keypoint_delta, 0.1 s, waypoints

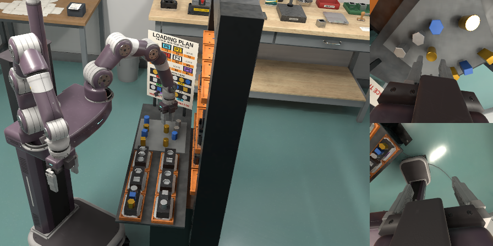R -348 1038 1001, 0 100 1, -47 1 -88, 94. L 1 1325 1759, -1 100 0, -80 -1 -60, 40. Base. Camera 1399, 4 60 80, 100 -7 0

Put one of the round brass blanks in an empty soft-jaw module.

R500500500498501499500499498 L500511499502500503502499503 B500499500
